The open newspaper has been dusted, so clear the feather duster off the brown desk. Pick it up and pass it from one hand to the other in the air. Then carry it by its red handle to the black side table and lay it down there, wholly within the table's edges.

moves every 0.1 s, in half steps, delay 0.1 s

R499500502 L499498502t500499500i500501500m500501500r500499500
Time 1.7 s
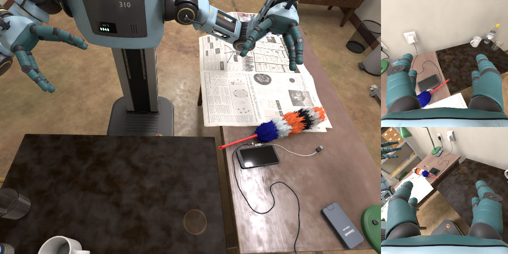C556 R432591350584544467449542425112t519434631i519566631m481566631r481434631e347629390 L558582362473544414405500530112t519566631i519434631m481434631r481566631e567625446

L499512502505496504500t500488500i500512500m500512500r500488500
L503532503511488511500i500512500m500512500r500488500
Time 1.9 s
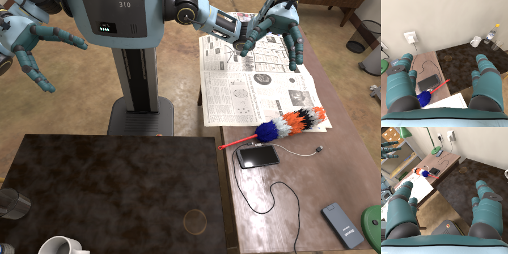C556 R432591350584544467449542425112t519434631i519566631m481566631r481434631e347629390 L558583362473544414405500530112t519565631i519435631m481435631r481565631e567625446

R497498503 L505554504521478522500t500489500i500511500m500511500r500489500
L507570505528470531500t500489500i500511500m500511500r500489500
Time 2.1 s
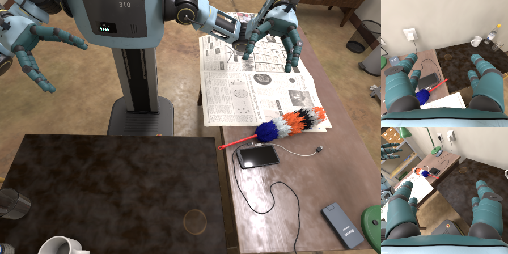C556 R432591349584544467449542425112t519434631i519566631m481566631r481434631e347629390 L559586362474546415404496527095t519555631i519444631m481444631r481556631e567626446

L507576505534462538500t500489500i500511500m500511500r500489500
L507574505536458539500t500489500i500511500m500511500r500489500
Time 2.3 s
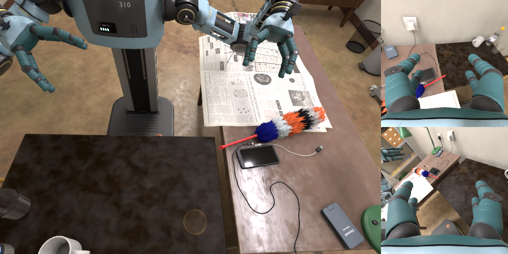C556 R432591350584544467449542425112t519434631i519566631m481566631r481434631e347629390 L560592362477551417403485517084t519549631i519449631m481449631r481551631e566628447

L507570505536454539500t500489500i500511500m500511500r500489500
L505566504536452539500t500489500i500511500m500511500r500489500
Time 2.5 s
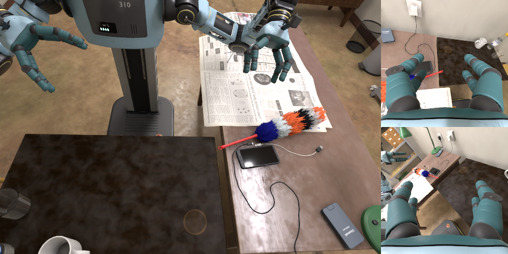C556 R432591350584544467449542425112t519434631i519566631m481566631r481434631e347629390 L560598362481556420404472503070t519542631i519456631m481456631r481544631e564630449

L505562504534450538500t500489500i500511500m500511500r500489500
L505560504533448535500t500488500i500511500m500511500r500489500
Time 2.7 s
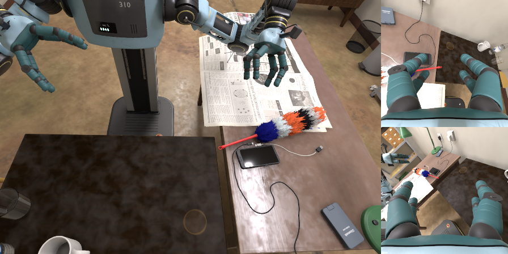C556 R432591350584544467449542425112t519434631i519566631m481566631r481434631e347629390 L561604363485562423409462487057t519535631i519462632m481462632r481538632e564631450

L506558502531446535500t500489500i500512500m500512500r500488500
L506558502530444532500t500494500i500507500m500507500r500493500
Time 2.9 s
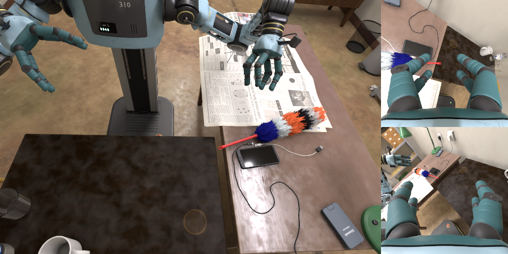C556 R432591350584544467449542425112t519434631i519566631m481566631r481434631e347629390 L562609363489568427416454470044t519528632i519468632m481468632r481532632e564631451

L504556500526442531500t500497499i500506499m500506499r500494499
L504556500524442530500t500497499i500505499m500505499r500495499
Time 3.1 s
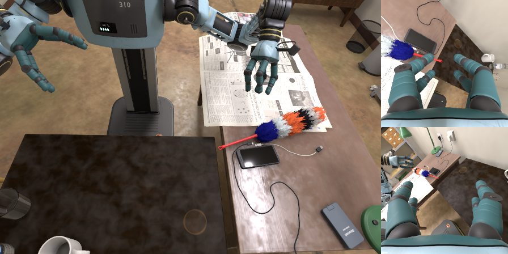C556 R432591350584544467449542425112t519434631i519566631m481566631r481434631e347629390 L562614363494573432427450453035t519524631i519473632m481473632r481527632e564630452

L504556500523440529500t500493498i500510497m500510497r500490497
L506558500523438527500t500498499i500504499m500504499r500496499
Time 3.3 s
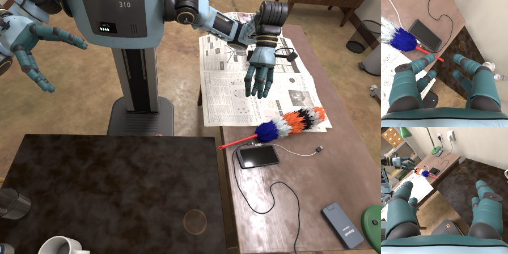C556 R432591350584544467449542425112t519434631i519566631m481566631r481434631e347629390 L563619363498577436441448438030t519522631i519476631m481476631r481524631e564630453

R499500502 L507558499522438524500t500502501i500500501m500500501r500500501
L508560497520436524500
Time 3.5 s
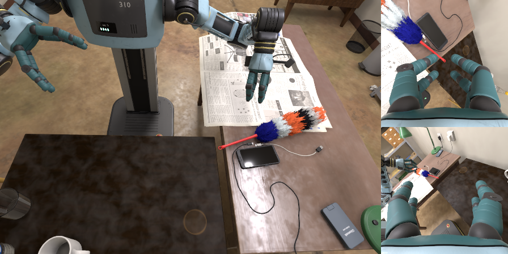C556 R432591350584544467449542425112t519434631i519566631m481566631r481434631e347629390 L564624363503581442457448426024t519520630i519480630m481480630r481520630e564629453

L507564494519436521500e510480498
L508566492518434520500i500499500m500499500r500501500e511478494
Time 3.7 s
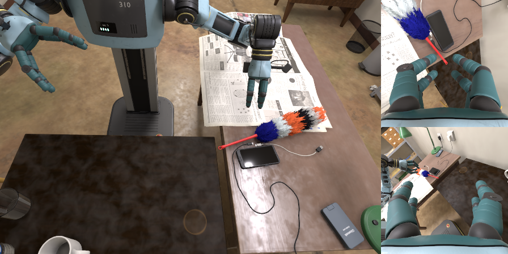C556 R432591350584544467449542425112t519434631i519566631m481566631r481434631e347629390 L565630362507585448475451417029t519523631i519478631m481478631r481522631e565628453

L509572489515434517500e512476492
L511578485514432514500
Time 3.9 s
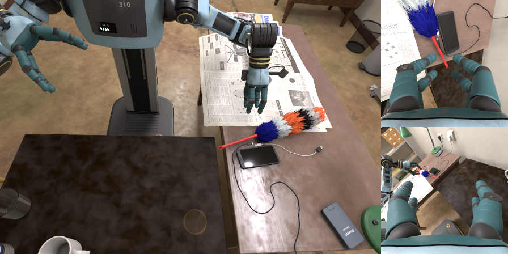C556 R432591350584544467449542425112t519434631i519566631m481566631r481434631e347629390 L566636362511588454494454411029t519523631i519477631m481477631r481523631e566626453

L511578483511440511500
L512574481508454508500
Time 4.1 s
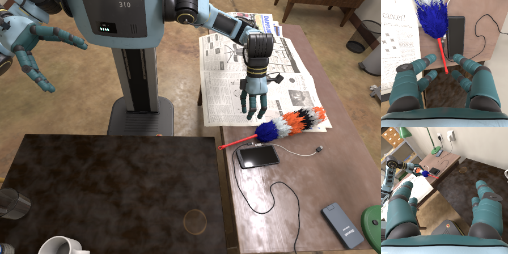C556 R432591350584544467449542425112t519434631i519566631m481566631r481434631e347629390 L567642360516590460514458410030t519523631i519477631m481477631r481523631e567625452

L509554484504472506500
L506530492501486503500
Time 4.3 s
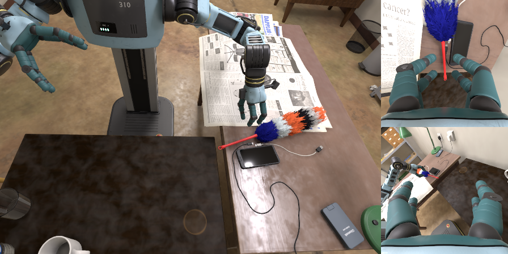C556 R432591350584544467449542425112t519434631i519566631m481566631r481434631e347629390 L568649359519592465526461412030t519523631i519477631m481477631r481523631e568623450

hold
hold
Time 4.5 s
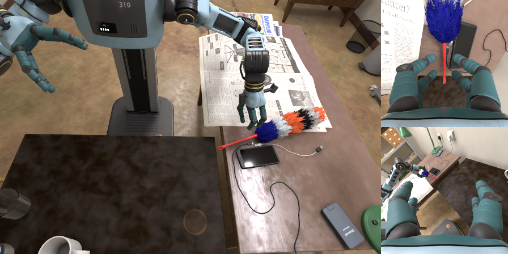C556 R432591350584544467449542425112t519434631i519566631m481566631r481434631e347629390 L569651358519592466530461413030t519523631i519477631m481477631r481523631e568622450

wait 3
L497498501
L495496502
hold
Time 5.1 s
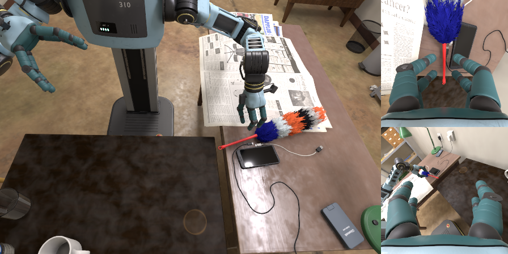C556 R432591350584544467449542425112t519434631i519566631m481566631r481434631e347629390 L569651358519592465530461413030t519523631i519477631m481477631r481523631e568622450

hold
hold
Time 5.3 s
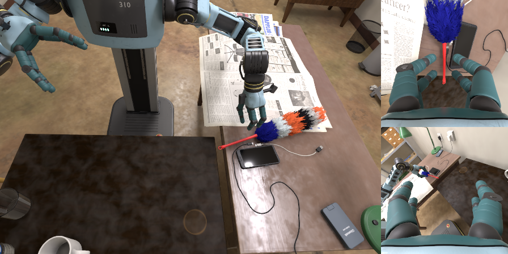C556 R432591350584544467449542425112t519434631i519566631m481566631r481434631e347629390 L568651358519592465530461413030t519523631i519477631m481477631r481523631e568622449

L500500500
L502514494
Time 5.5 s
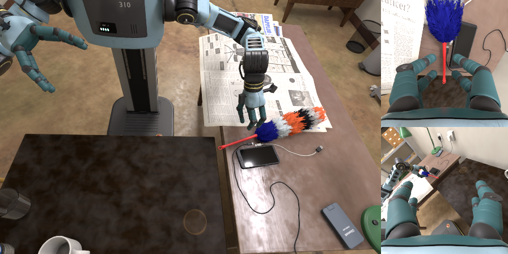C556 R432591350584544467449542425112t519434631i519566631m481566631r481434631e347629390 L568651358519592465530461413030t519523631i519477631m481477631r481523631e568622449

L506532490
L510554482
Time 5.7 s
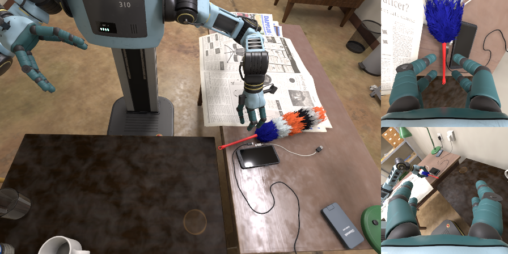C556 R432591350584544467449542425112t519434631i519566631m481566631r481434631e347629390 L568652357519592465530461413030t519523631i519477631m481477631r481523631e568622449

L514566478
L514564478
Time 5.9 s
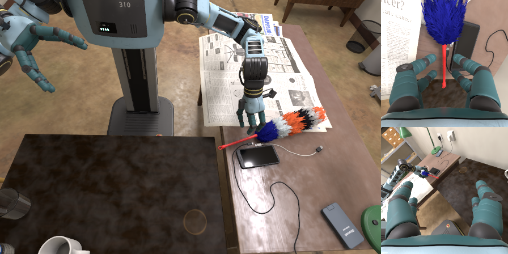C556 R432591350584544467449542425112t519434631i519566631m481566631r481434631e347629390 L569657355519592466530461413030t519523631i519477631m481477631r481523631e568622449

L510554480t500494500i500505500m500505500r500495500
L507538488
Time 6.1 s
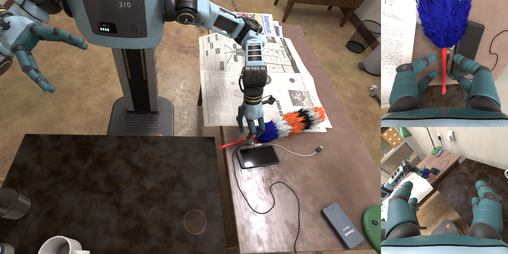C556 R432591350584544467449542425112t519434631i519566631m481566631r481434631e347629390 L571663353519592466530461413030t519523631i519477631m481477631r481523631e568621448

L503524493t500494500
L501512498t500494500i500505500m500505500r500495500
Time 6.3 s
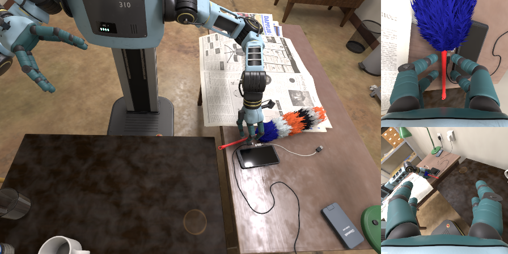C556 R432591350584544467449542425112t519434631i519566631m481566631r481434631e347629390 L571666352519592466530461413021t519518631i519481631m481481631r481519631e569621447

Lt500494500i500505500m500505500r500495500
Lt500494500i500505500m500505500r500495500
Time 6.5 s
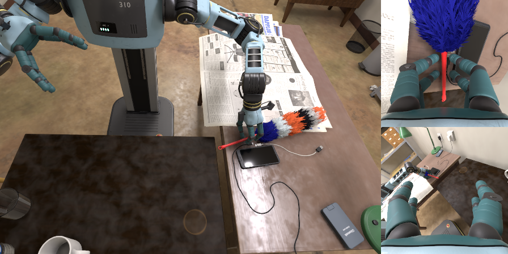C556 R432591350584544467449542425112t519434631i519566631m481566631r481434631e347629390 L571667352519592466530461413016t519515631i519483631m481483631r481517631e569621447

Lt500494500i500505500m500505500r500495500
Lt500494500i500505500m500505500r500495500
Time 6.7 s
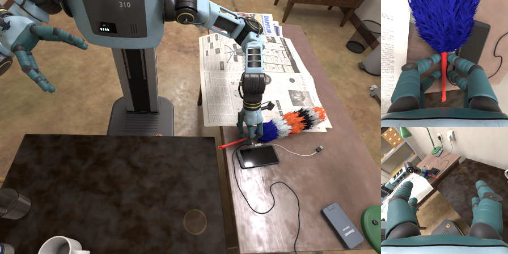C556 R432591350584544467449542425112t519434631i519566631m481566631r481434631e347629390 L572667352519592465530461413009t519511631i519486631m481486631r481514631e569621447

Lt500499499i500502500m500505500r500495500
Lt500500499i500500499m500499500r500495500
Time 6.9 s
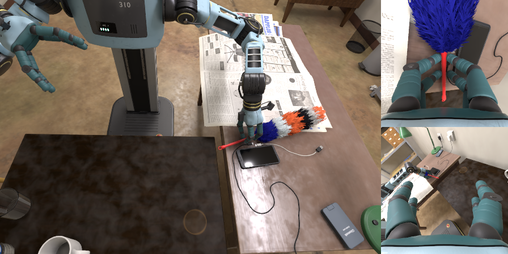C556 R432591350584544467449542425112t519434631i519566631m481566631r481434631e347629390 L572667352519592465530461413007t519510632i519487632m481487631r481511631e569621447

Lt500496499i500502499m500502499r500499500
Lt500492498i500508498m500507497r500495498
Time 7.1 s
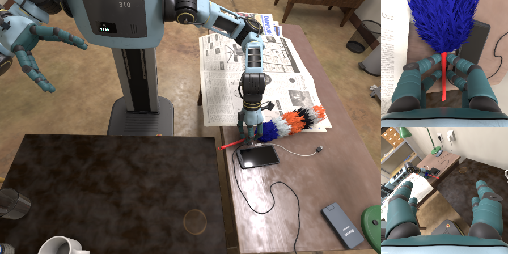C556 R432591350584544467449542425112t519434631i519566631m481566631r481434631e347629390 L572667352519592465530461413008t519511631i519486631m481487632r481510632e569621447

Lt500490496i500513495m500514494r500491495
Lt500490495i500516494m500516493r500488494
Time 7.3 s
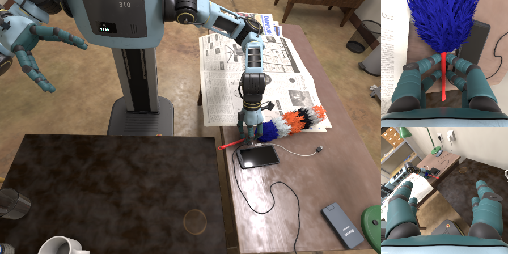C556 R432591350584544467449542425112t519434631i519566631m481566631r481434631e347629390 L572667352519592465530461413006t519509632i519487631m481487631r481509631e569621447

hold
Lm500514494
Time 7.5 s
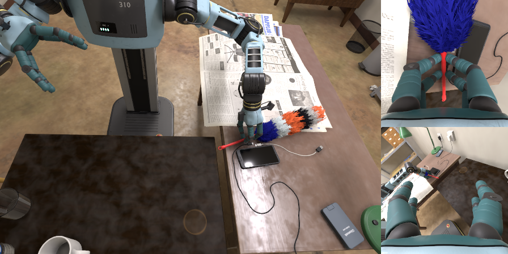C556 R432591350584544467449542425112t519434631i519566631m481566631r481434631e347629390 L571667352519592465530461413004t519508631i519488631m481488631r481509630e569621447

Lt500490496i500514494
Li500515493m500515493r500488494
Lt500489495i500516493e493520497
Rt500501500i500499500m500499500r500501500 Le486536496
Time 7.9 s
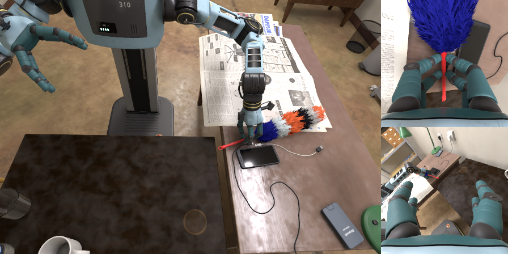C556 R432591350584544467449542425112t519434631i519566631m481566631r481434631e347629390 L571667352519592465530461413004t519509631i519488631m481489631r481509630e569621447

R500504500506506500500t500512500i500488500m500488500r500512500 L499492502
R505514498515514500500 L499482502e492520494
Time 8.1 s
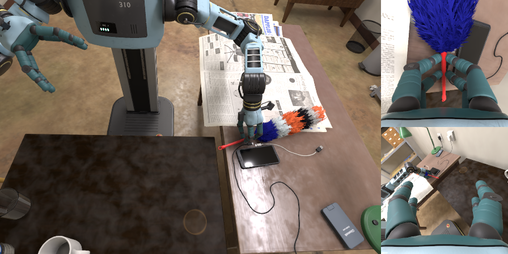C556 R432591350584544467449542425112t519434631i519566631m481566631r481434631e347629390 L571667352519592466530461413004t519508631i519488631m481489631r481509630e568623447

R511528494528526501500t500511500i500489500m500489500r500511500 L496460500
R517542490539538501500t500511499i500490499m500490499r500510499 L489432500
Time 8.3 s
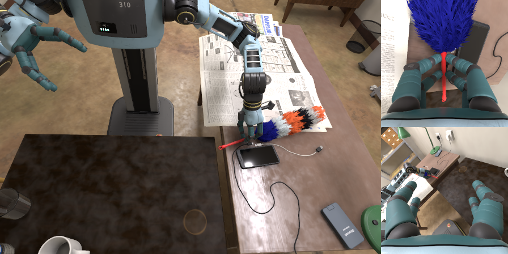C556 R433592349583545466446544428097t519444632i519557632m481557632r481443632e347628390 L572666352519592465530461413004t519508631i519488631m481489631r481509630e567625447

R519550486545548501500t500511500i500489500m500489500r500511500 L470410494500502500500
R521554487548552500500t500511500i500489500m500489500r500511500 L438402487502504501500
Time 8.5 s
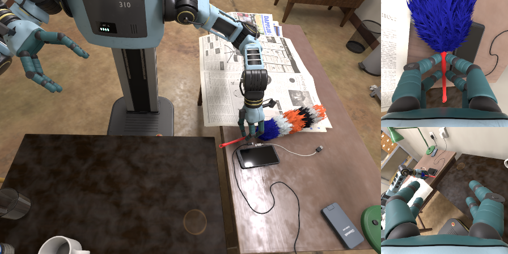C556 R434596348579549463440551438087t519449631i519552631m481552631r481448631e347628389 L571662352519592465530461413004t519508631i519488631m481489631r481509630e567625446

R521556485546556498500t500512500i500489500m500489500r500511500 L408418481504506502500
R521554485543556496500t500512500i500489500m500489500r500511500 L386444478504508502500e518426440
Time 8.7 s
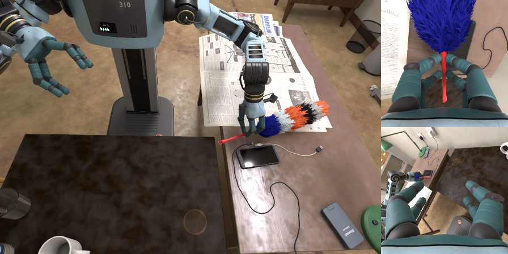C556 R436600347573555459432558455073t519456631i519545631m481545631r481455631e348627388 L567654351519592465529461413004t519508631i519488631m481489631r481509630e569621443

R521554487541558495500t500512500i500489500m500489500r500511500e539504475 L376470476505510504500e500478428
R521554487539560495500t500512500i500488500m500488500r500512500e545506475 L369488476505512504500e478536413
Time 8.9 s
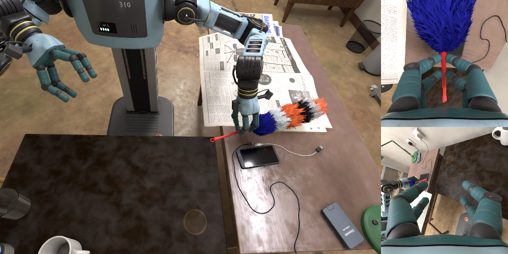C556 R438605345567560456427563475059t519464631i519539631m481539631r481461631e350627386 L558648348518592466527462412004t519508631i519488631m481489631r481509630e571614438

R523554486537562494500t500505500i500488500m500488500r500512500 L363496471504516506500e457570400
R523554486535564493500t500505500i500495500m500495500r500505500 L355498468505518504500e445572393
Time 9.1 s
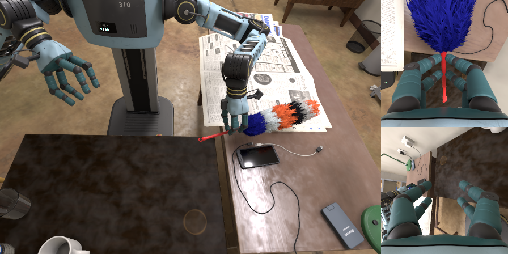C556 R439610344560564452425566495046t519471631i519533632m481533632r481467632e353627384 L548647346516593467526464410004t519508631i519488631m481489631r481509630e570616432

R523556486534566492500t500503500i500494500m500494500r500506500 L353498467503518503500e443550394
R523556486530568491500t500504499i500495499m500495499r500505499e549500477 L353500469503518503500e444526396
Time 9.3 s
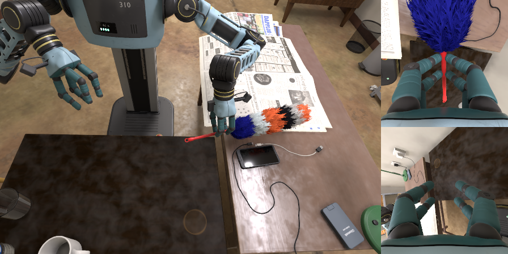C556 R441615342552569449427566515037t519474631i519527632m481527632r481473632e358628382 L537647344513594468522466409004t519508631i519488631m481489631r481509630e566622423

R523556486525568491500t500507498i500489497m500489497r500511497e534480475 L355500469503518503500e448502402
R525554487524568490500t500501500i500498500m500498500r500502500e522462472 L358502471504516506500e444492405
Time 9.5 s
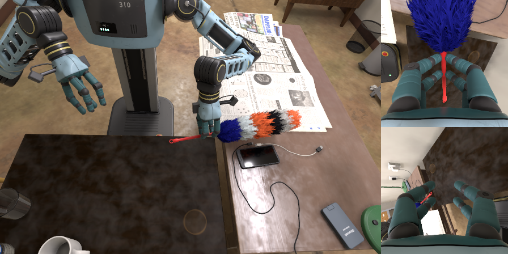C556 R443620341543573447433566535032t519476631i519525631m481525631r481475631e362629380 L525647340511594468518467407004t519508631i519488631m481489631r481509630e561625414

R523554486520570489500e521450470 L358502471504516506500e440486410
R523556486518570488500t500497501i500503501m500503501r500497501e526448470 L358502471502516505500e430488412
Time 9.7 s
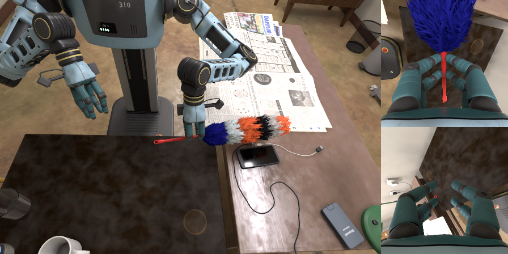C556 R445624339534576444443564552024t519480630i519520630m481520630r481480630e364626378 L513648338508595469514468406004t519508631i519488631m481489631r481509630e557625406

R521556485516570487500e532448470 L358502471502514505500e424484416
R521556485512572488500e538448471 L358502471502514505500e416486421
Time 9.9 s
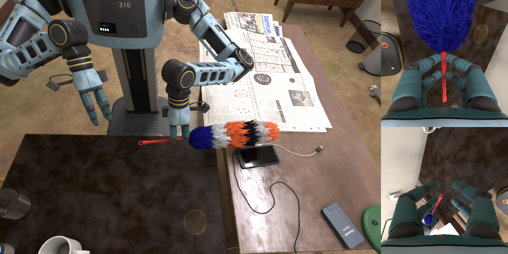C556 R447629338525578443457562566028t519478631i519522631m481522631r481478631e366622376 L501648335506595470510470405004t519508631i519488631m481489631r481509630e551624399

R521550487509566489500e539452475 L370502474
R515542489506556492500e536460481 L392502479501508503500
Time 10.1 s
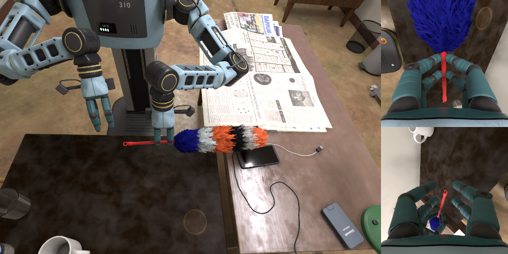C556 R449634336516580442474560575029t519477631i519523631m481523631r481477631e369618373 L490648332503596471507470405004t519508631i519488631m481489631r481509630e545622392

R510528491503538493500e527472487 L423502487
R505516498
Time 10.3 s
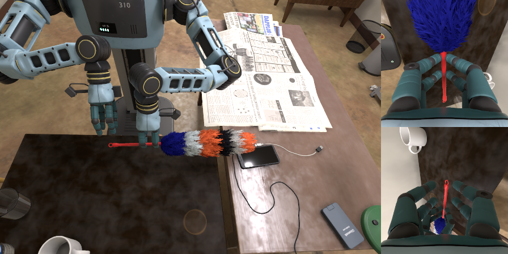C556 R450638335508581441489559580030t519477631i519523631m481523631r481477631e373614371 L480649330502596471504471404004t519508631i519488631m481489631r481509630e538622386

R502504501501508498500
R501500503 L496498500
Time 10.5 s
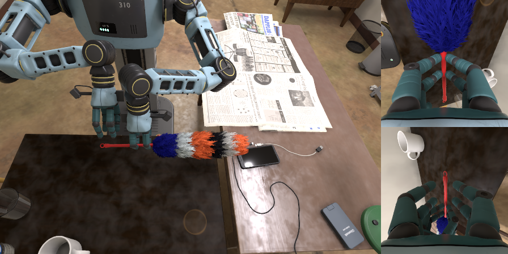C556 R451640334504581441497559581030t519477631i519523631m481523631r481477631e374612371 L475649329502596471504471404004t519508631i519488631m481489631r481509630e534622384

Lt500490496i500517492r500487494
hold
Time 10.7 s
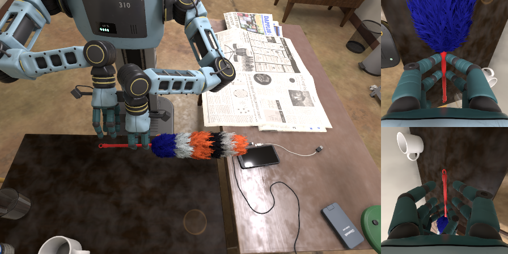C556 R451640335504581441498559581030t519477631i519523631m481523631r481477631e375612371 L475649329501596471504471404004t519508631i519488631m481489631r481509630e534622384

hold
hold
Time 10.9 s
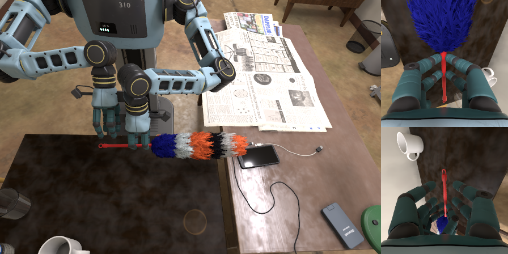C556 R451640335504581441498559581030t519477631i519523631m481523631r481477631e375612371 L474649329501596471504471404004t519508631i519488631m481489631r481509630e534622384

hold
R498498504 L501500503
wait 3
